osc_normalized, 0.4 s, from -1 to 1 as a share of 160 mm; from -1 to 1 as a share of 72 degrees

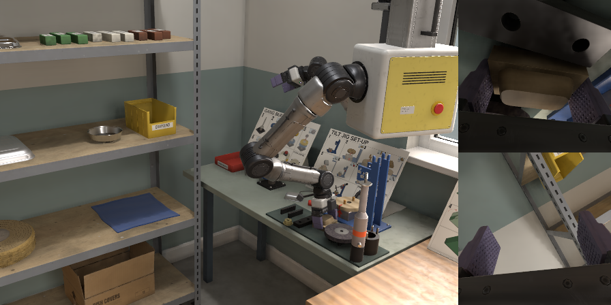R 525 205 503, 57 66 -49, -57 75 35, 94. L 205 119 20, -19 -10 -98, 47 -88 0, 88. Base. Camera -1289 994 888, 90 -28 -33, -29 -96 2

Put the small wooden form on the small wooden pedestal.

[0.000, 0.000, 0.000, 0.000, 0.000, 0.000, -1.00, 0.004, -0.002, 0.112, 0.000, 0.000, 0.000, -0.65, 0.000, 0.000, 0.000]
